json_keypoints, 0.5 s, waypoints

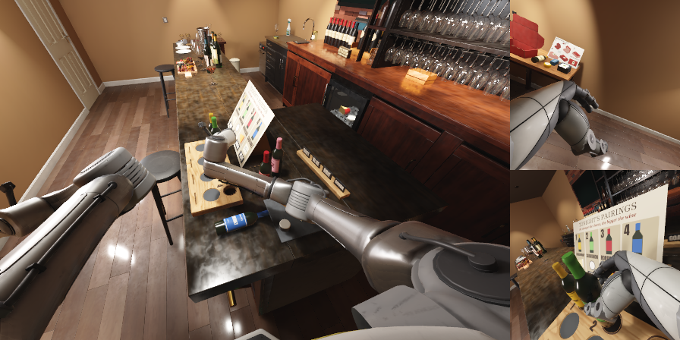R 868 -91 149, 78 33 -53, 38 -92 -1, 41, tips 14 22 134, 26 79 135, 7 79 135, -11 46 60. L 687 605 120, 78 32 -54, 39 -92 1, 66, tips 12 -10 134, 25 -91 136, 6 -92 135, -11 -43 71. Base. Head -18 44. Camera 137 -25 633, 68 -23 -69, -31 -95 0
{"right": {"points": [774.2, -130.6, 212.4, 856.3, -63.2, 148.8, 879.5, -119.3, 148.2], "thumb": [13.9, 22.2, 133.8], "index": [25.7, 78.9, 135.4], "middle": [6.8, 79.1, 135.1], "ring": [-10.8, 46.3, 60.1]}, "left": {"points": [593.7, 566.1, 184.6, 703.8, 565.5, 120.5, 670.4, 644.3, 119.7], "thumb": [11.9, -9.8, 134.0], "index": [25.2, -91.5, 135.6], "middle": [6.4, -91.8, 135.3], "ring": [-10.5, -43.3, 70.9]}, "base": [0.0, 0.0, 0.000], "head": [-0.320, 0.763]}

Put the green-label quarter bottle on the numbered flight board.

{"right": {"points": [771.6, -129.7, 180.9, 855.8, -70.1, 115.3, 872.9, -112.6, 114.7], "thumb": [13.9, 59.2, 120.8], "index": [23.5, 58.7, 130.3], "middle": [6.6, 62.0, 129.8], "ring": [-10.8, 45.5, 60.7]}, "left": {"points": [593.5, 566.0, 184.5, 703.6, 565.6, 120.5, 670.3, 644.3, 119.7], "thumb": [12.1, -9.9, 134.1], "index": [25.2, -91.6, 135.6], "middle": [6.4, -91.7, 135.3]}}
